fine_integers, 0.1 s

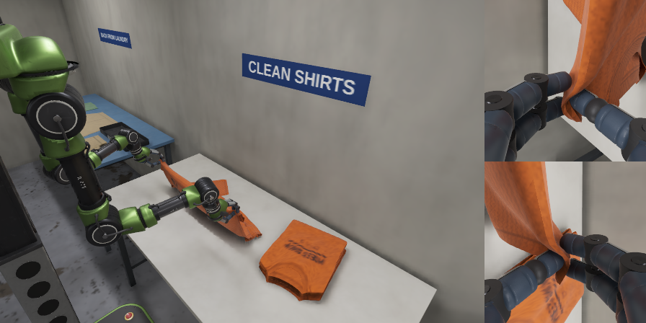R 574 -304 233, 82 9 -57, 56 6 82, 0, tips 0 -8 143, 12 5 145, -12 5 146. L 574 302 233, 82 -9 -57, -57 6 -82, 0, tips 0 10 144, 12 -4 146, -12 -4 146. Base. Camera -54 -1023 1017, 59 63 -50, 73 -69 -1
57378,-30426,23287,15632,17373,9121,0,0,-835,14348,1151,460,14534,-1152,465,14553,57428,30173,23272,-15664,17398,-9154,0,0,998,14389,1151,-373,14581,-1152,-366,14600,0,0,0

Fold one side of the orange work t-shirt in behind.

53028,-30456,19271,16019,17812,8643,41,0,1494,12994,1152,-1335,13551,-1151,-1453,13524,53085,30161,19257,-16021,17856,-8609,0,0,-1434,13008,1151,1550,13535,-1152,1669,13549,4,0,0
